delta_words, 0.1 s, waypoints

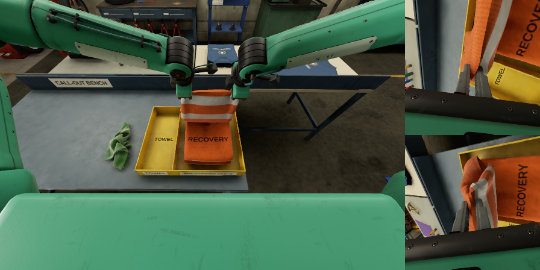R 124 359 442, -1 88 48, 0 48 -88, 12. L -60 357 446, -1 87 48, -1 48 -87, 10. Base. Head 0 56. Camera 1496, 0 83 56, 100 0 0

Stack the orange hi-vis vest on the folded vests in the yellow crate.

R right 1 down 26 near 28 tipnear 1 close 4 L down 26 near 28 tipnear 1 close 9 B500500500 E502500
